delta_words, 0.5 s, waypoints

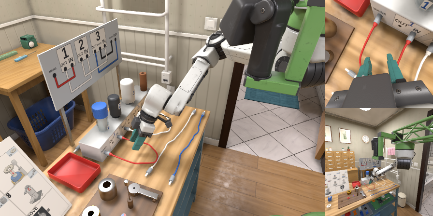R -111 639 655, -42 90 -12, -29 -1 96, 38. Base. Camera 712, 0 58 81, 100 0 0

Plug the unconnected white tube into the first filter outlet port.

R right 49 down 9 near 54 tipnear 1 ccw 32 tipleft 1 B500500500
